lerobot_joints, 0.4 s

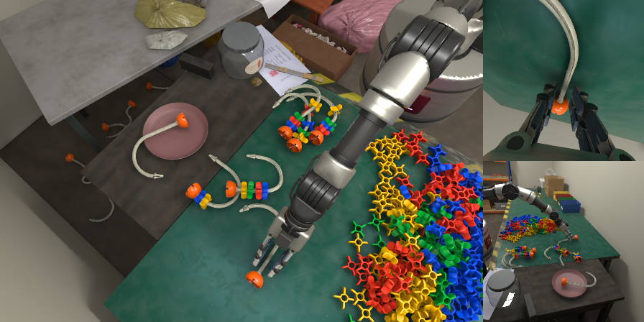R joints 2 72 55 0 17 -6, 809 -31 37, 58 -2 -81, -4 100 -6, 32. Torso joints 7. Camera 920 -1 883, -31 -28 -91, -62 78 -3
{"j1.pos": 2.4, "j2.pos": 72.0, "j3.pos": 55.4, "j4.pos": 0.5, "j5.pos": 16.9, "j6.pos": -6.1, "grip.pos": 27, "t1.pos": 6.7}

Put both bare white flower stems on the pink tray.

{"j1.pos": 2.4, "j2.pos": 72.4, "j3.pos": 55.1, "j4.pos": 0.5, "j5.pos": 16.6, "j6.pos": -6.1, "grip.pos": 0, "t1.pos": 6.7}
